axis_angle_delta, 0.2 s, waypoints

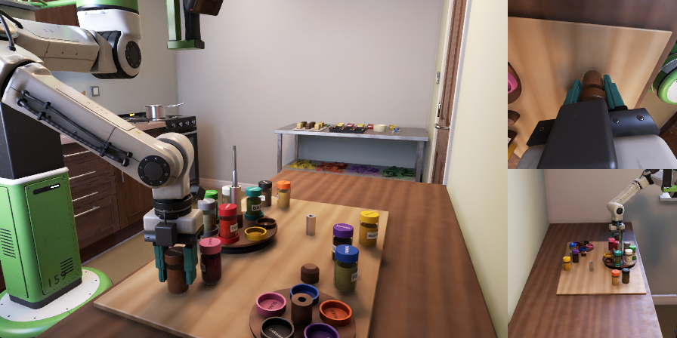R 657 -223 46, 0 0 -100, -97 -25 0, 42. Base. Camera 1017 -684 386, -39 89 -24, 92 40 -1

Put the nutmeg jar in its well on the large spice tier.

position: 0.0 0.0 0.3; gripper: 3.3
base: 0.0 0.0 0.0
